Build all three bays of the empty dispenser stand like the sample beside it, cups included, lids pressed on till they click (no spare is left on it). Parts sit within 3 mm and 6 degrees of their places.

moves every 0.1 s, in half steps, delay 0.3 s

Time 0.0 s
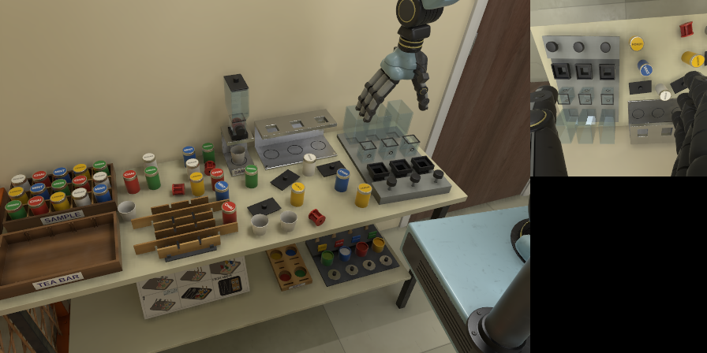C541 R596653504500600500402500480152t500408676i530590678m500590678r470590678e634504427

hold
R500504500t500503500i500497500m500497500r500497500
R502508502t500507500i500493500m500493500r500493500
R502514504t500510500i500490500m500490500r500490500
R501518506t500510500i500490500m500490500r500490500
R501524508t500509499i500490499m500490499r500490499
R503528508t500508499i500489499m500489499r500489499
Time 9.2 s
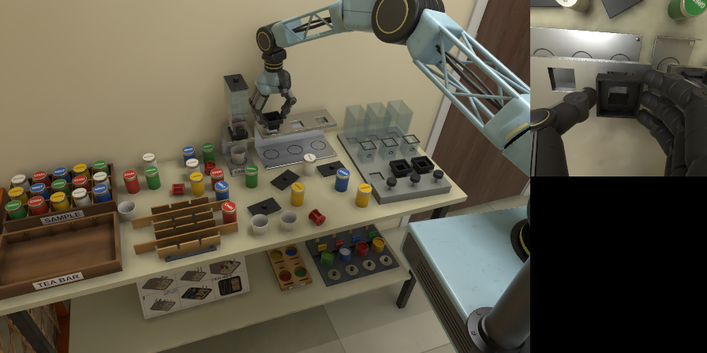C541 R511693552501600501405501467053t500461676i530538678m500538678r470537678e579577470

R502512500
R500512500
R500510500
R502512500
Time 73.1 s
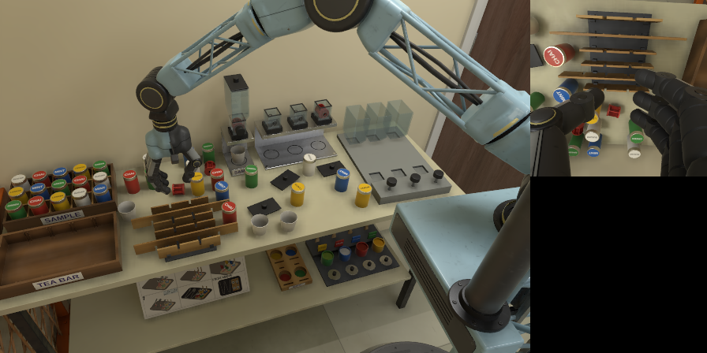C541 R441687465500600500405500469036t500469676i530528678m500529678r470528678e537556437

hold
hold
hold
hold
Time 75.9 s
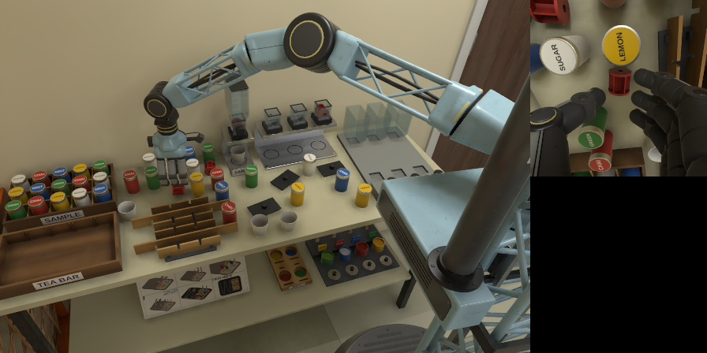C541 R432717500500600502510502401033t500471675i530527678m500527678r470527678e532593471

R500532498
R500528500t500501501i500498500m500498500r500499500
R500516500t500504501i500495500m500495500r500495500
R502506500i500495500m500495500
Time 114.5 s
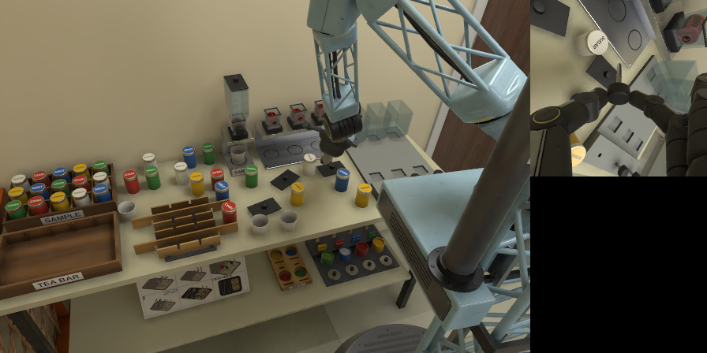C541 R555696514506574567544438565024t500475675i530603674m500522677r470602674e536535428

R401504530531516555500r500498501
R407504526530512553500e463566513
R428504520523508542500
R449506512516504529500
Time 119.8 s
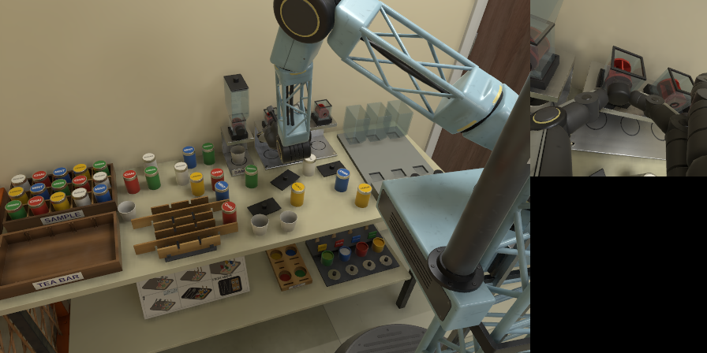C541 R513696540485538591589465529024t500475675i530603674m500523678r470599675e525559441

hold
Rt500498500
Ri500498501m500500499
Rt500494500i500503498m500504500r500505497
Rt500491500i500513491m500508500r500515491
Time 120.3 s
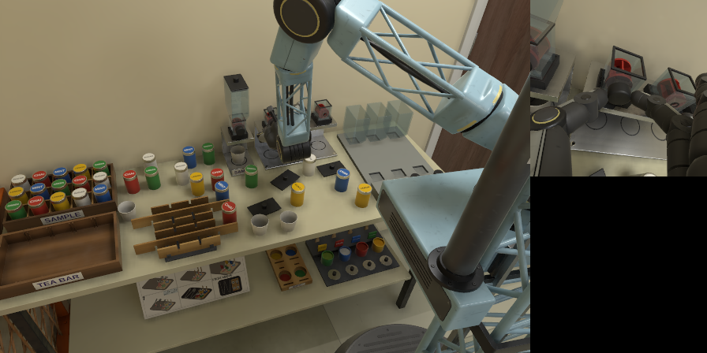C541 R513696540485538591589465529027t500474675i530603673m500525678r470599675e525559441

Rt500490500i500518488r500516490
Ri500516488m500504500r500515490
Rt500498500i500510492r500512491
Rt500501500i500505495r500510492
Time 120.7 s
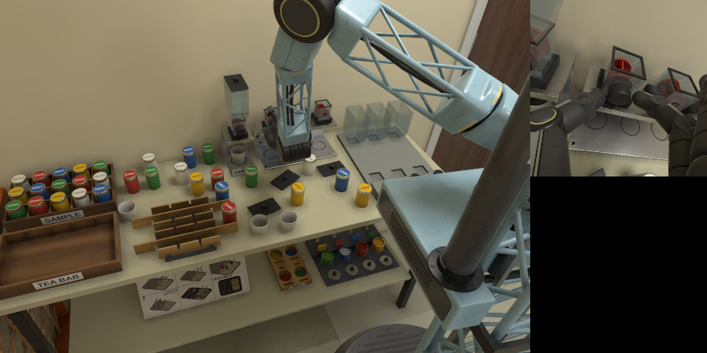C541 R513696540485538591589465529037t500469675i530609669m500530678r470607670e525559441

R503498490i500505496
R510494473i500504496
R520492456498500498500r500502498
R533490445494500496500i500505496
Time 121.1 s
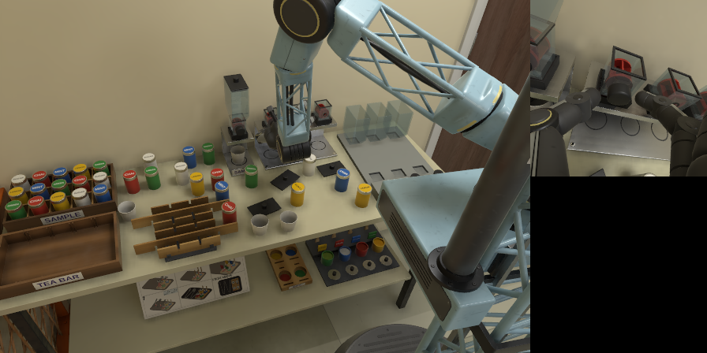C541 R513696540485538591589465529044t500465675i530620661m500532678r470622659e525559441

R549492448489500491500
R570498456481500486500r500502498
R587502465474498480500i500501499e540440505
R599504472468496475500e551434512
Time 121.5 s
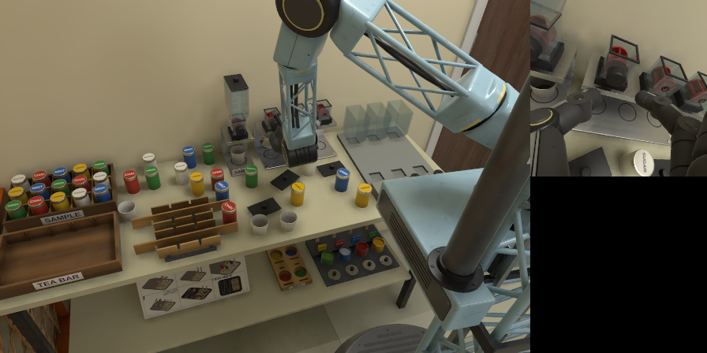C541 R518694530485541590588464530043t500465675i530622659m500532678r470623659e526555437

R607506475462496473500e561432519
R612508477458496470500
R614508480458496470500
R616508480458494472500
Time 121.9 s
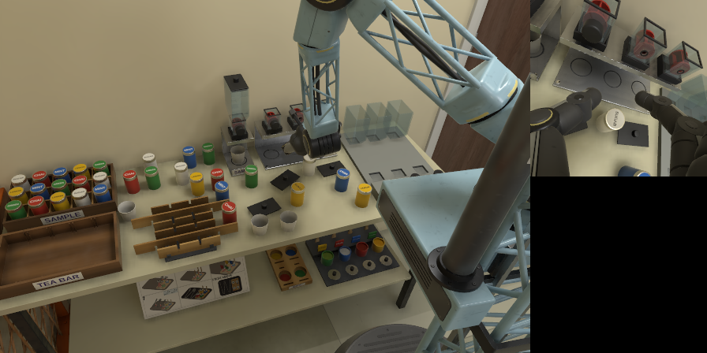C541 R536695523491559581582458540043t500466675i530625657m500532678r470623659e534544438

R616508478456494472500
R618508480454492472500
R616510480454492474500
R616510482454492476500
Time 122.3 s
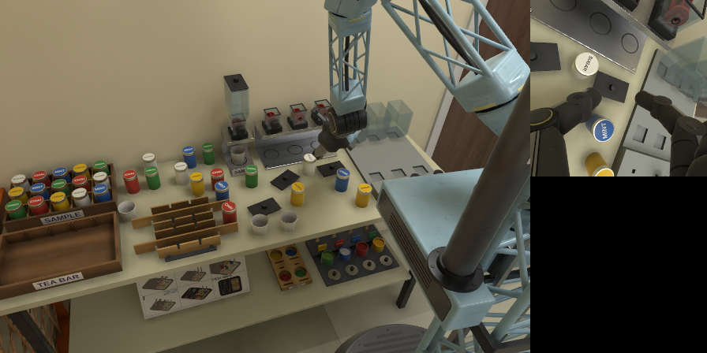C541 R560698518502580560571456555043t500466675i530625657m500532678r470623659e547532444

R616510482454492476500
R616510482454490476500
R616512482454490478500
R618512482454490478500
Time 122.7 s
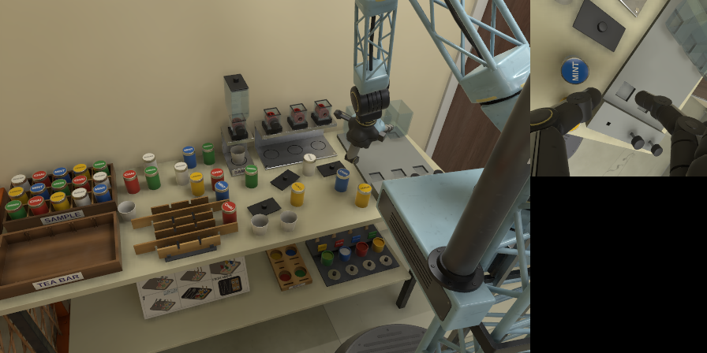C541 R585700513515593533560465572043t500466675i530625657m500532678r470623659e559526452

R614512484454490480500
R608512483455492482500
R594510486463494485500e527538561
R569508490473494490500e520532546
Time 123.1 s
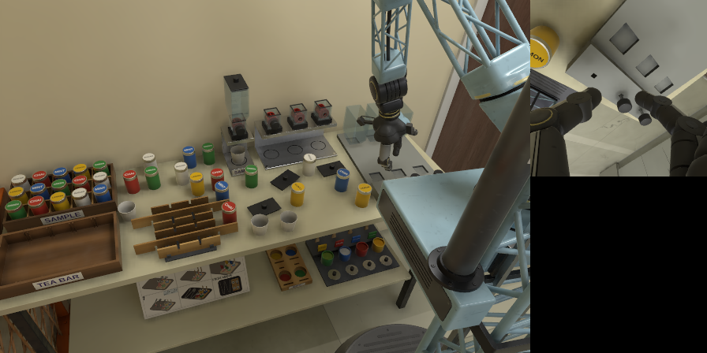C541 R609703508528596504549482585043t500466675i530625657m500532678r470623659e566529463

R543504496483496492500e510524527
R518502498e499514512
Re496506502
hold
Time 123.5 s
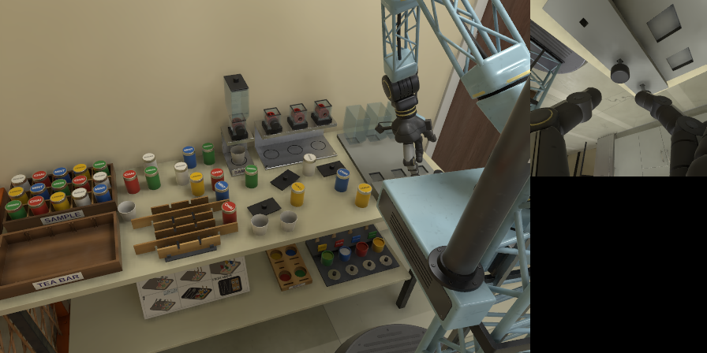C541 R627705504537591483544499590043t500466675i530625657m500532678r470623659e572536475

hold
R500516502
R498534504
R498542504
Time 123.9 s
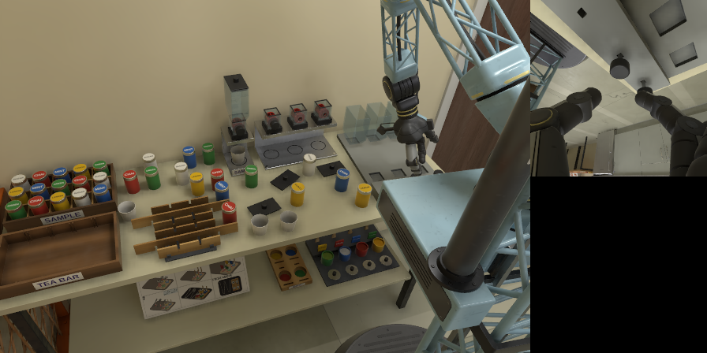C541 R628705504538591481544500590043t500466675i530625657m500532678r470623659e572537476

R498538502
R500532498
R500528500t500501500m500499500r500502498
R500518500t500504500m500495500
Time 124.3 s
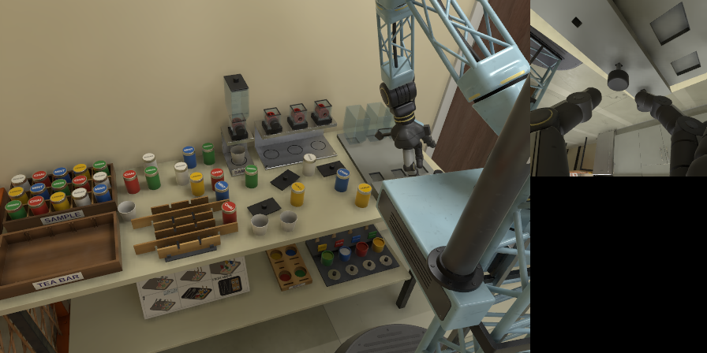C541 R628712505538590481544500590043t500466675i530625657m500532678r470623659e571542480

Rt500508500m500492500
Rt500511500m500490500
Rt500511500m500490500
Rt500502500i500499501m500496499
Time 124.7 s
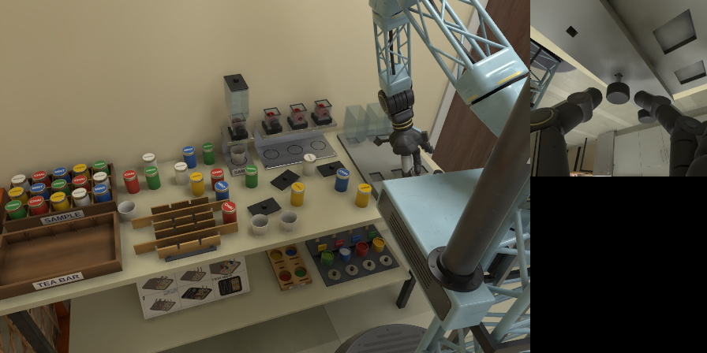C541 R628717505538590481544500590039t500467675i530625657m500530678r470622660e570547483

Rt500504498i500496504m500491496r500499500
Rt500507497i500493506m500484494r500495504
R500498500t500509497i500492507r500492506
R500482500t500510497i500490508r500494505
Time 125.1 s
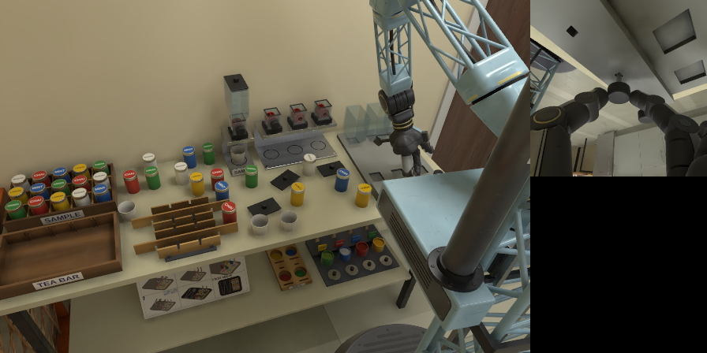C541 R628716505538591482544500590026t500474676i530624657m500524678r470622660e570547483

R498462500i500493505r500496503
R492444501504502502500i500494504r500498501
R480438504510504505500i500496503
R455448512523506508500i500495503
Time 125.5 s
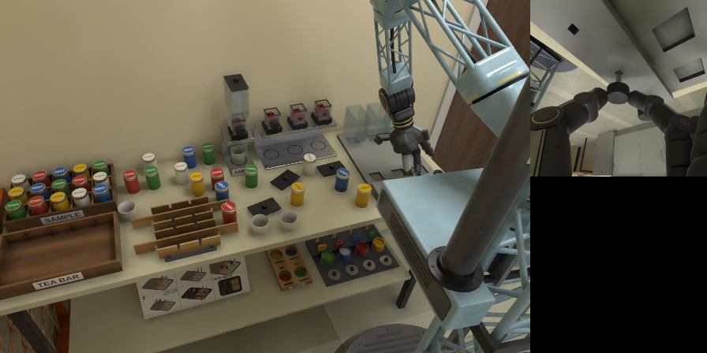C541 R628714505538591482544500590024t500474675i530614666m500522677r470610669e571546482

R428464520537508511500r500496502
R408476524545510516500i500498501r500494503
R397484527550512520500i500497501r500494503
R393490529554512525500i500496502r500494503
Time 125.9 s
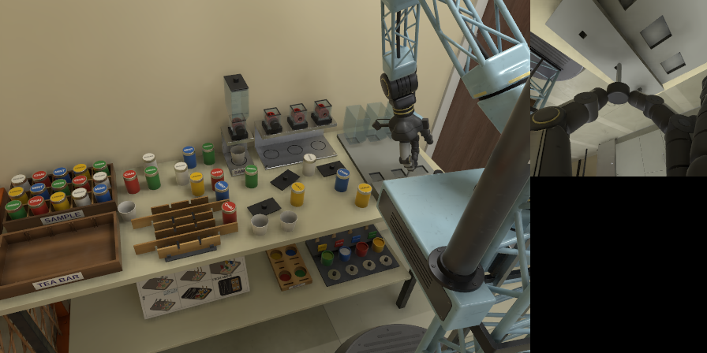C541 R621703507533594492547491588024t500474675i530607671m500522677r470608670e572534473

R389492531556512527500i500495502r500494503
R387492533556512529500i500495503r500494503
R389494533556510531500i500495502r500495502
R389496531555510533500i500495502
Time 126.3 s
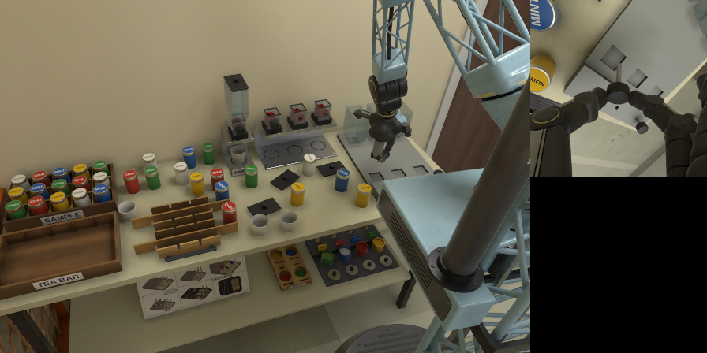C541 R598700514520595525557468576024t500474675i530603673m500522677r470601673e568526460

R387496533555510535500e453544510
R387496533553508537500i500497501r500499500e439562513
R387498533553506537500e429576514
R393498533549504536500e427588514
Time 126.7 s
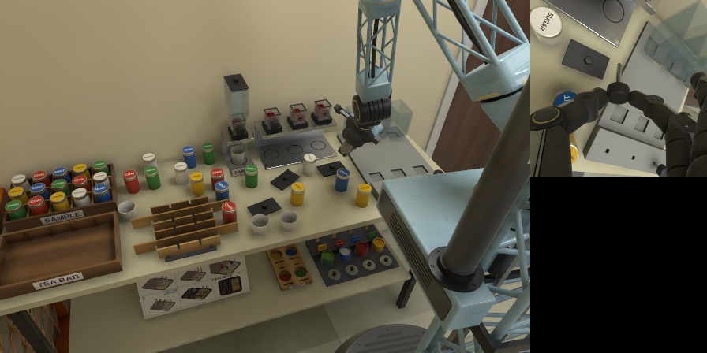C541 R574698522504581559571456555024t500474675i530596675m500522677r470595676e562527457

R401500530545504534500
R422500523536502527500
R446502516527500518500
R475500508515500511500
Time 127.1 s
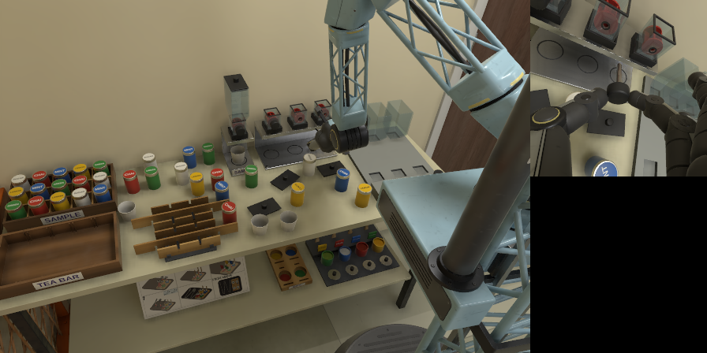C541 R551696529490555583584460536024t500474675i530595676m500522677r470594676e549541459

R492502501
hold
hold
hold
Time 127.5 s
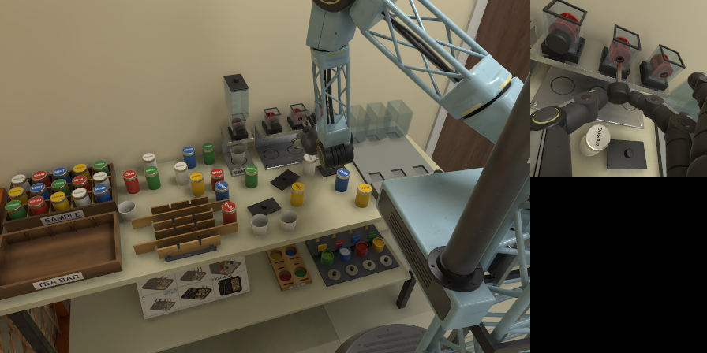C541 R541695532486540591589465529024t500474675i530595676m500522677r470594676e540552459

hold
R501500508502498500500
R501500516504498500500
R498500518
R497498514
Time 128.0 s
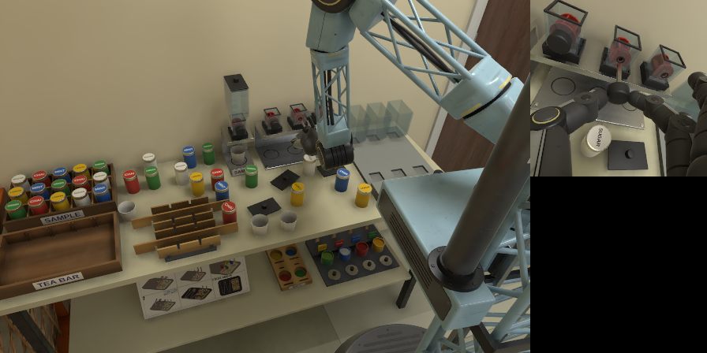C541 R541696532485539591589465530024t500474675i530595676m500522677r470594676e540553460

R495498514
R497498514
R497500508
hold
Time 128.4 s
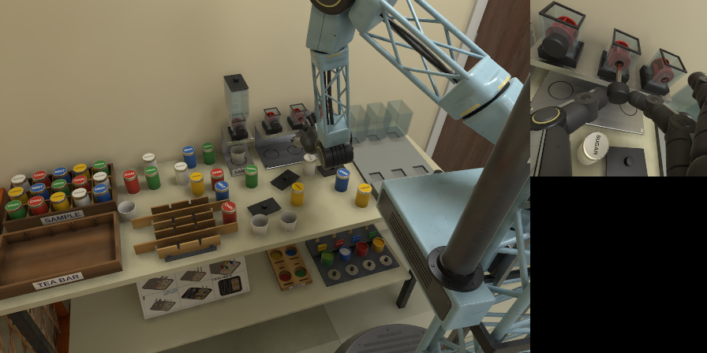C541 R541696535484538591589465530024t500474675i530595676m500522677r470594676e540554461

hold
hold
hold
R500498504
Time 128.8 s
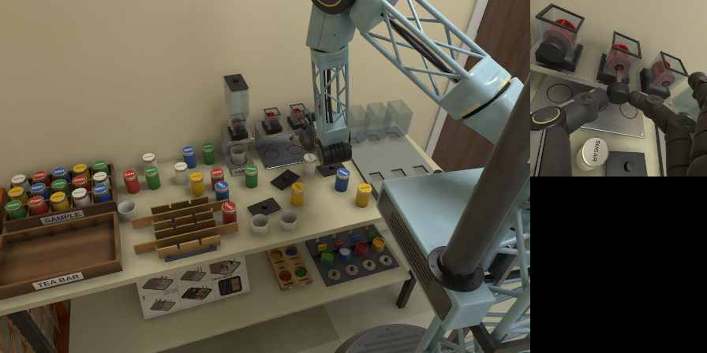C541 R540696537484538591589465530024t500474675i530595676m500522677r470594676e541554462

R497500508
R497500512
R497500510
R497498510
R497498510
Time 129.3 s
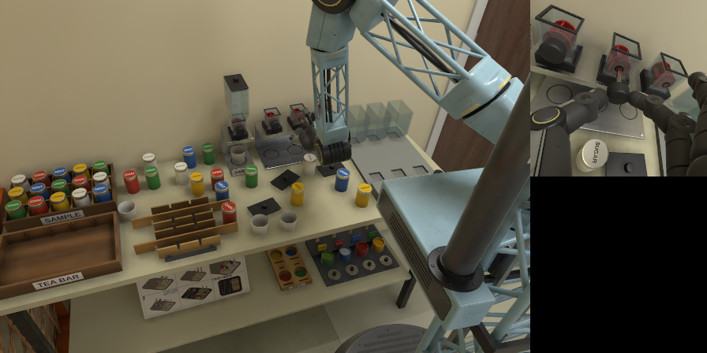C541 R540696537484538591589465530024t500474675i530595676m500522677r470594676e541554462

R497500512
R497500510
R497500510
R497500510
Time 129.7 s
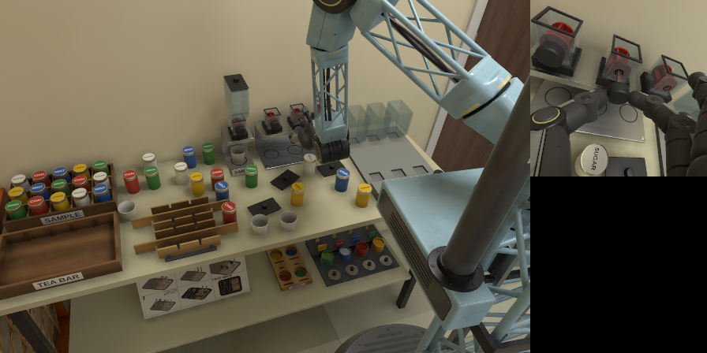C541 R539696540484538591589465530024t500474675i530595676m500522677r470594676e541554462

R497500510
R497500510
R497498510
R497500510e500500498
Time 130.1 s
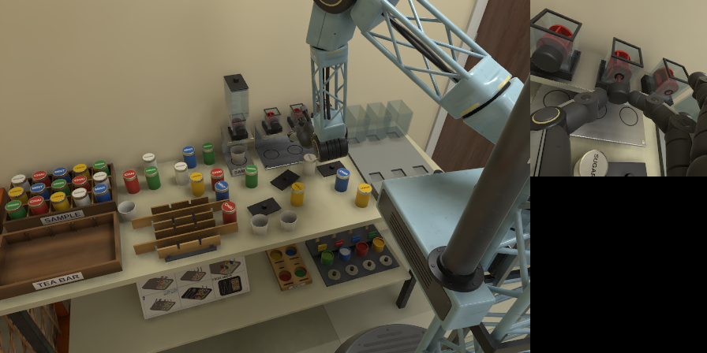C541 R538696542484538591589465530024t500474675i530595676m500522677r470594676e542555463

R497500510e498502498
R495500510
R495498510
R497500510498500500500
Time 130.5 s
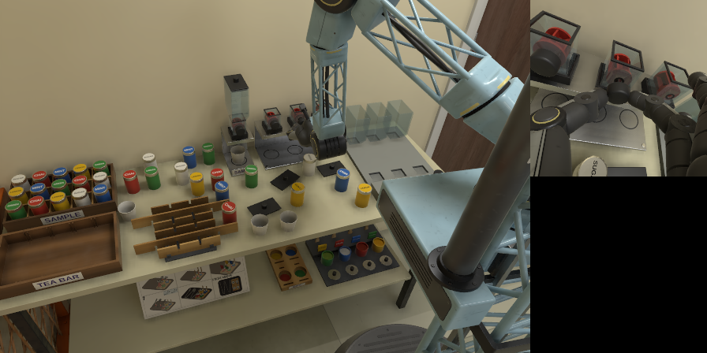C541 R538696544484538591589465530024t500474675i530595676m500522677r470594676e542555463

R497500510
R497500510
R497500506
hold
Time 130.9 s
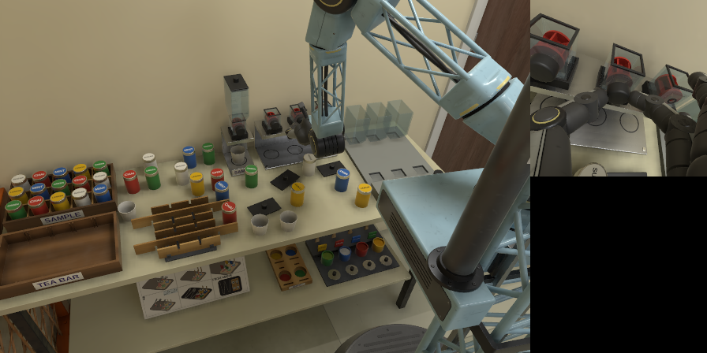C541 R537696546484538591589465530024t500474675i530595676m500522677r470594676e542555464

hold
R500500500t500505498m500493498
Rt500500499m500499500
Rt500499500m500501500
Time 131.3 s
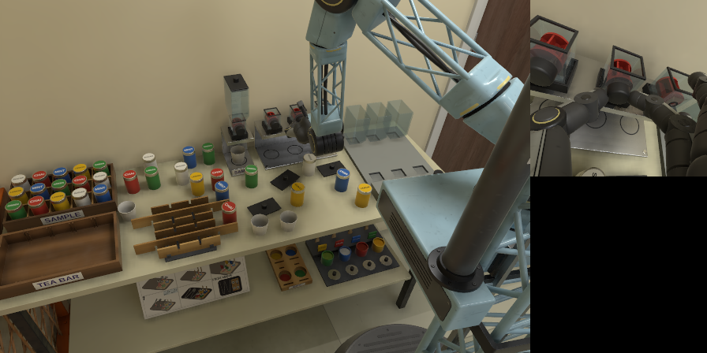C541 R536696547484538591589465530024t500474675i530595676m500522677r470594676e543555464

Rt500499500
Rt500499500m500501500
Rt500499500i500502499m500501500r500502499
Rt500495500i500504498m500505500r500504498
Rt500494500i500515492m500508500r500517491
Ri500517491m500506500r500520489
Ri500516490r500517490
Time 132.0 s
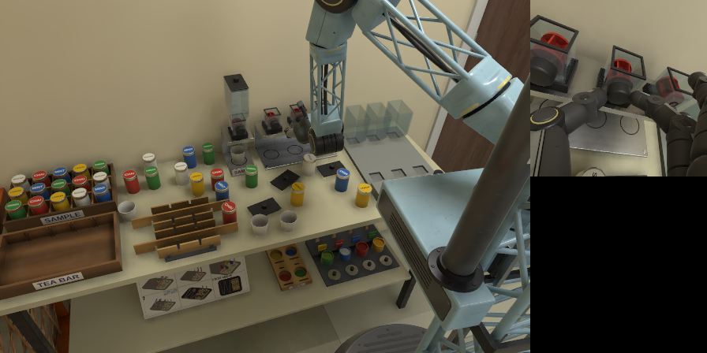C541 R536696547484539591589465530028t500472675i530595676m500524678r470594676e543555464

Ri500515490r500513490
Ri500513490r500510492
R505498488r500508493
R511494467r500505496
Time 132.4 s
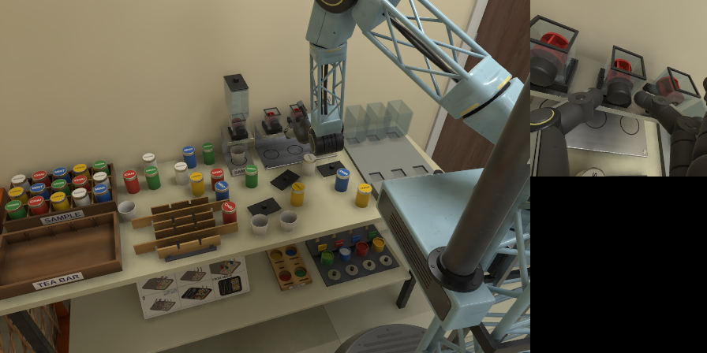C541 R536696547484539591589465530040t500467676i530611667m500531678r470613666e543555464

R524490450498500500500i500504497
R539490441492500497500e506472482
R561496447485500493500i500503497
R580500455475500486500
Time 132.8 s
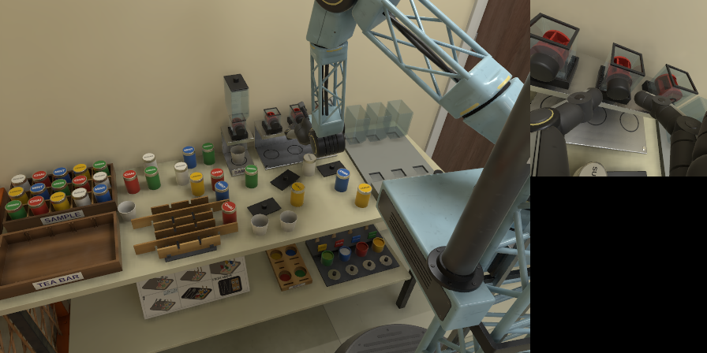C541 R537695544484539591589465530041t500467676i530621660m500531678r470623658e543554463

R599504464465500481500
R611506469458500478500
R617508472454498478500e590424510
R621510474452498478500
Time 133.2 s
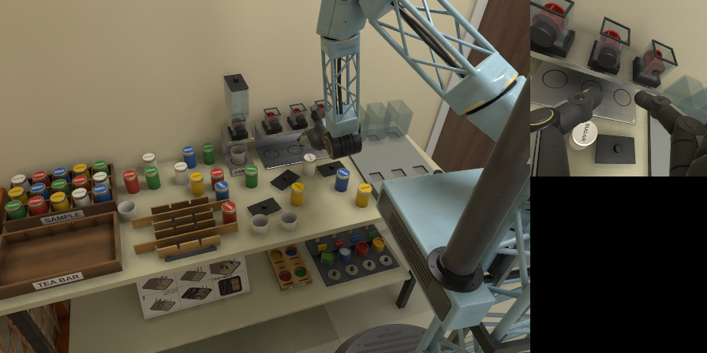C541 R549695533487549586587464534041t500467676i530625657m500531678r470624657e547546461

R624510476450498476500
R626510477448498475500
R624510476448496477500
R624510478448496477500
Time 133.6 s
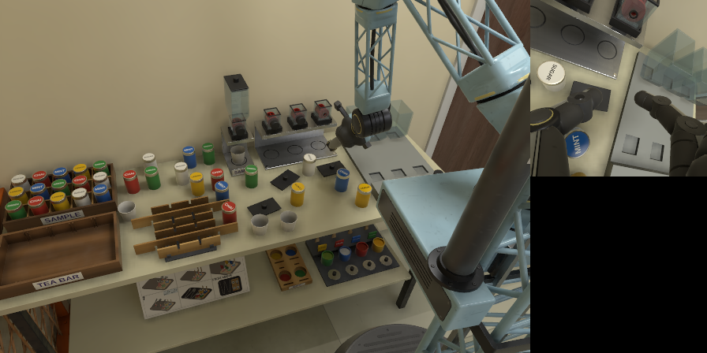C541 R573697526495574568581463546041t500467676i530625657m500531678r470624657e564531464

R624510478448496477500
R624512478450496480500
R624512478450496480500
R624514480448496479500
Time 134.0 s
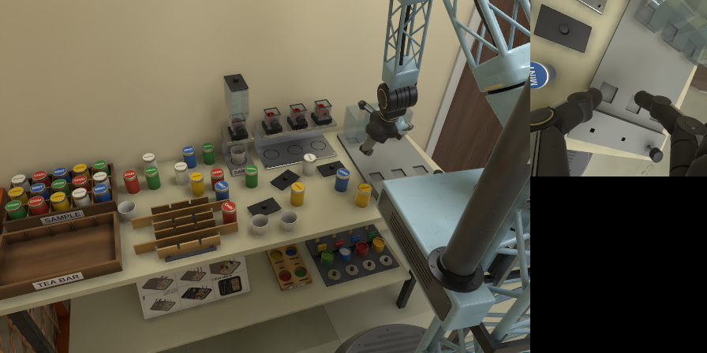C541 R599700521508592538574469560041t500467676i530625657m500531678r470624657e582523468

R620514480449496482500e545540558
R618514480451498484500
R604512483457498484500
R573508488469498487500
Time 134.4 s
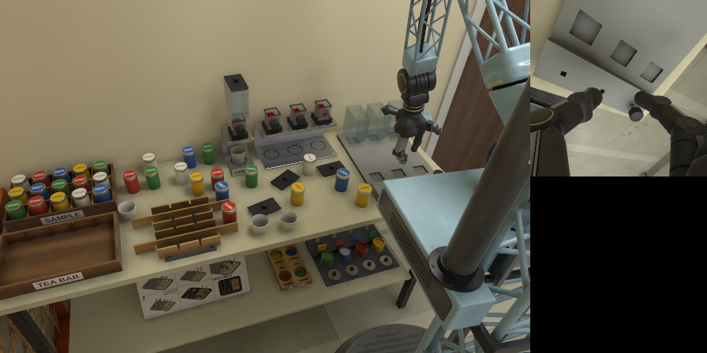C541 R625703515521598504568483571041t500467676i530625657m500531678r470624657e593526477

R543504494481498492500
R520502498
hold
hold
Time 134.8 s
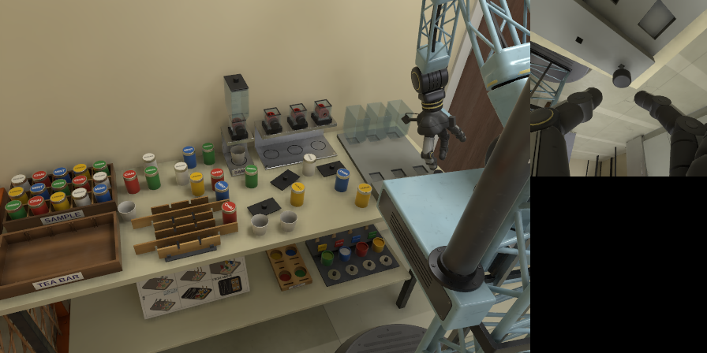C541 R646705510530592476566498575041t500467676i530625657m500531678r470624657e601535487

hold
R500516500500500498500
R500532502
R498540502
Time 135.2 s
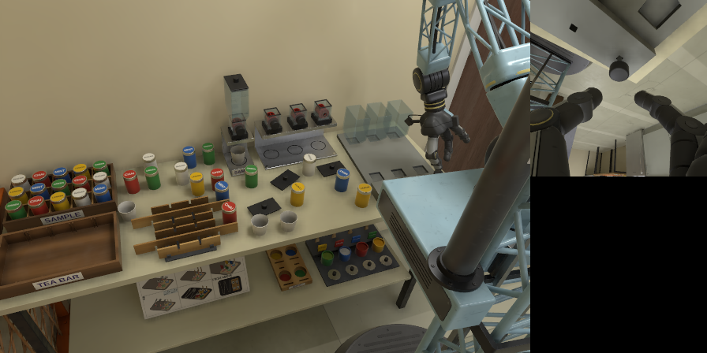C541 R648706510531591473566500575041t500467676i530625657m500531678r470624657e601536489

R500536500
R500532498500500500500
R500528500t500501500m500499500
R500516500t500504500m500495500
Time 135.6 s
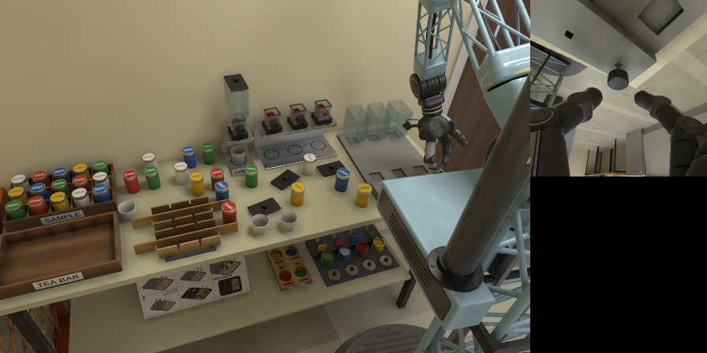C541 R648711510532591472566500575041t500467676i530625657m500531678r470624657e600541492

Rt500508500m500492500
R500500500t500511500m500490500
Rt500501500m500499500
Rt500503499i500498502m500495498r500498502
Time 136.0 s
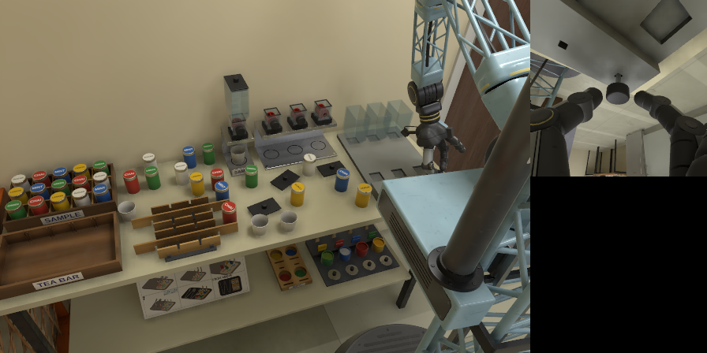C541 R648717510532590472566500575039t500467675i530625657m500530678r470624657e599546495

Rt500505498i500493506m500489496r500494505
Rt500510497m500484495r500493506
R500496500i500492506m500486496r500492506
R500480500t500510497i500492506r500492506
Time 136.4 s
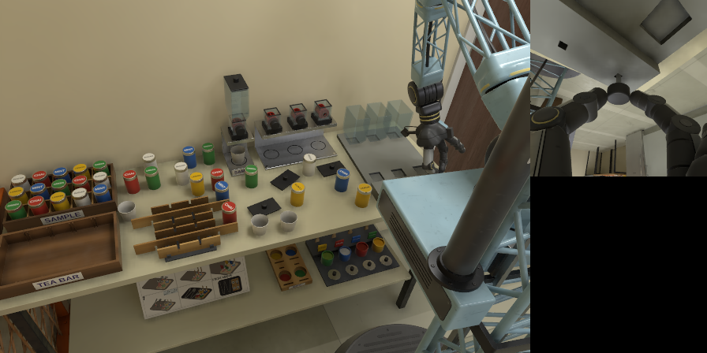C541 R648717510532591472566500575028t500473676i530625657m500524678r470624657e599546495

R498462500t500510497i500492506r500492506
R492446501504500500500i500492505m500486495r500492505
R482440504510500503500i500492505r500492505
R455448512523502508500i500492505r500492505
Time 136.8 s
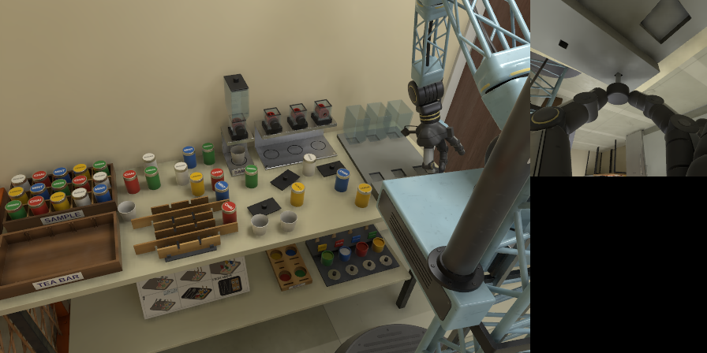C541 R648715510532591472566500575024t500474675i530616664m500522677r470615664e600545494

R430462520537504511500i500492505r500492505
R409474526547504514500i500492505r500492505
R399482530551504518500i500494503r500493504
R393488531554504521500
